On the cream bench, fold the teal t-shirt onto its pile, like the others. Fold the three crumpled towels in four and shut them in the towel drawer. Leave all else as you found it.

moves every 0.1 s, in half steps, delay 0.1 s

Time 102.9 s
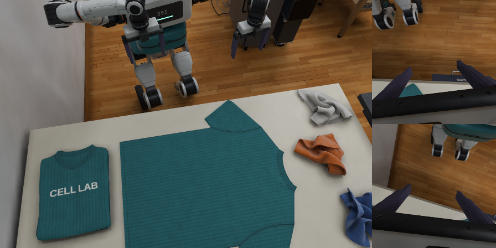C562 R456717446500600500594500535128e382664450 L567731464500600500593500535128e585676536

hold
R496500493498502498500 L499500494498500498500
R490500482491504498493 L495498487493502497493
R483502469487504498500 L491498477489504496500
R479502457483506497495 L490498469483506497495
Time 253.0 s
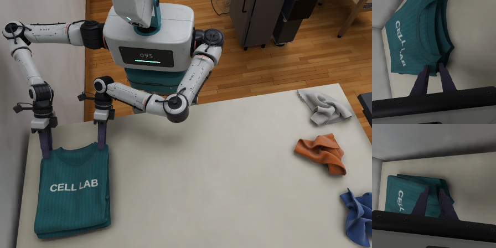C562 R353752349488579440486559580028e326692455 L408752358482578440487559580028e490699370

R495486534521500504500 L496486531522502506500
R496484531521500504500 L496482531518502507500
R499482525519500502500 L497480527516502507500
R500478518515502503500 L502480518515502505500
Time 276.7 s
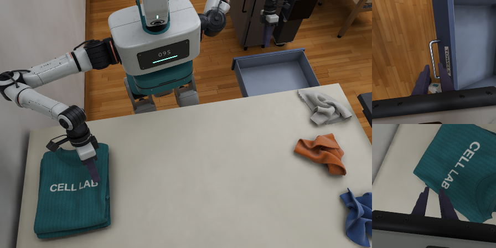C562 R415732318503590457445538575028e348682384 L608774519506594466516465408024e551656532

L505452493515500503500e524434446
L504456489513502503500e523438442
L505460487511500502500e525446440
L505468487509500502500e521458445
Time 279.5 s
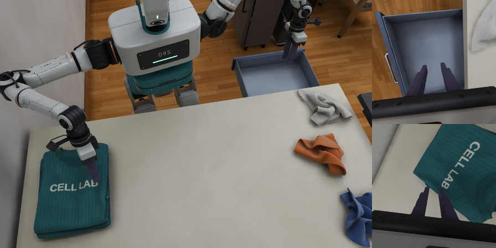C562 R415732318503590457445538575028e348682384 L622755472503598481517480403039e570633491

Le496506521
Le492512542
Le491516549
Le491520549
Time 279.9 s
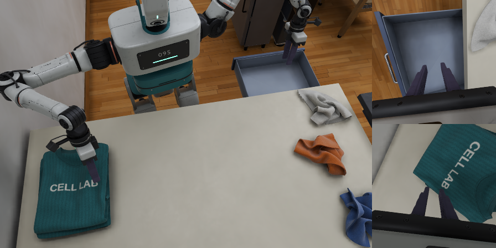C562 R415732318503590457445538575028e348682384 L622755472503598480516480403039e569635498

Le491522549
Le493524548
Le493528548
Le491534549
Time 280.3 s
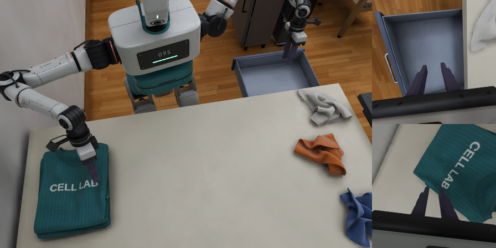C562 R415732318503590457445538575028e348682384 L622755472503598480517480403039e567640509

Le491538549
Le491540549
Le493544546
Le493550546
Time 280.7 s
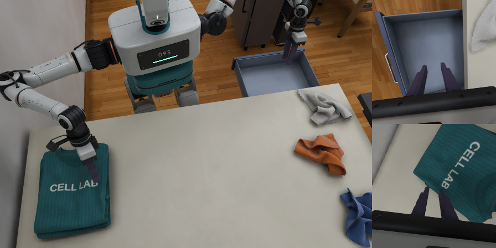C562 R415732318503590457445538575028e348682384 L622755472503598480517480403039e566650520

Le495556544
Le494558542
Le495562538
Le497566533
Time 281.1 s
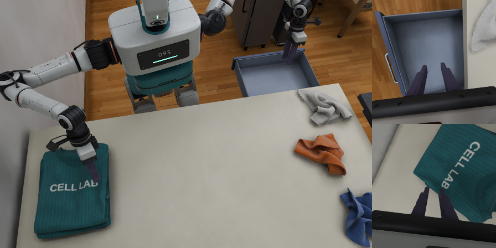C562 R415732318503590457445538575028e348682384 L622755472503598480517480403039e564663529

Le496572531
Le499572525
Le502576518
Le501576514
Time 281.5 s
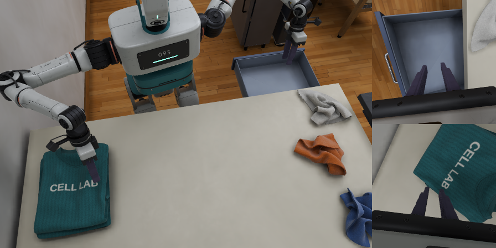C562 R415732318503590457445538575028e348682384 L622755471503598480517480403039e564679535

Le500576510
Le501552504
hold
hold
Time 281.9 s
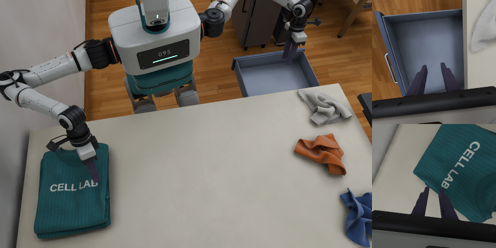C562 R415733318503590457445537575028e348682384 L622755472503598480517480403039e564690536

hold
hold
L508490488
L517480472502500500500
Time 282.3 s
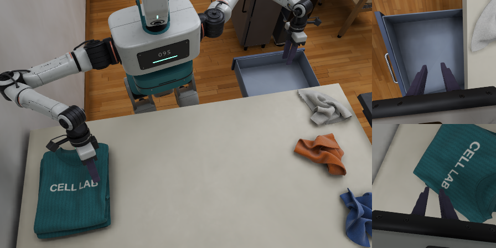C562 R415732318503590457445538575028e348682384 L622754471503598480517480403039e565690535

L527470454506500501500
L535460442509500502500e571492447
L536458434509500502500e573496438
L535460432508500500500e570498433
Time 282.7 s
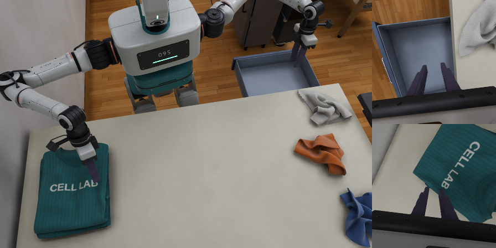C562 R415733318503590457445537575028e348682384 L629746458502599486517486402039e579688525

L533464430508500500500
L532466428508500500505
L532468428509500496500
L532470426509500494509
